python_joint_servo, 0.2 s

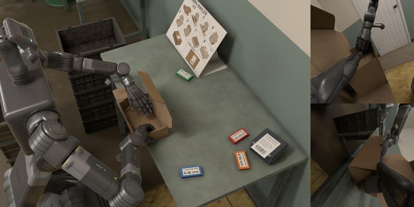R joints 45 45 -89 109 3 -32 -4, 424 -90 28, 71 -8 -70, 4 100 -7, 9, tips 15 40 125, 21 65 124, 4 62 123, -12 64 121, -27 66 109. L joints 31 34 -48 71 111 -59 -80, 426 114 6, -7 -41 -91, -19 90 -39, 28, tips 56 -104 74, 27 -144 96, 4 -150 106, -17 -144 98, -40 -123 85. Torso joints 374. Base. Camera 72 -1005 1415, 25 60 -76, 91 -41 -3
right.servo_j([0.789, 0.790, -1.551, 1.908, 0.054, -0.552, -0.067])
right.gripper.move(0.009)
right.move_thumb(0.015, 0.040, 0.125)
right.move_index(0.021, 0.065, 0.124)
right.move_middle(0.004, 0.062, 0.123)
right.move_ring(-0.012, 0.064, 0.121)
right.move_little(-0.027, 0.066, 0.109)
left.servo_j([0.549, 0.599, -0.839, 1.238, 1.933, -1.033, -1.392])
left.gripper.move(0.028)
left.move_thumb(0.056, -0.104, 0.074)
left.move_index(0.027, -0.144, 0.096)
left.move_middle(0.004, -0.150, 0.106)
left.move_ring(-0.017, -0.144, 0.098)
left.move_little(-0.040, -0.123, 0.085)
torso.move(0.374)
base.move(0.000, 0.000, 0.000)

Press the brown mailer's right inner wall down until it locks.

right.servo_j([0.785, 0.791, -1.544, 1.908, 0.055, -0.552, -0.072])
right.gripper.move(0.000)
right.move_thumb(0.017, 0.059, 0.118)
right.move_index(0.021, 0.066, 0.124)
right.move_little(-0.028, 0.066, 0.109)
left.servo_j([0.549, 0.567, -0.840, 1.157, 1.967, -1.081, -1.416])
left.move_middle(0.004, -0.153, 0.102)
left.move_ring(-0.017, -0.145, 0.098)
torso.move(0.373)
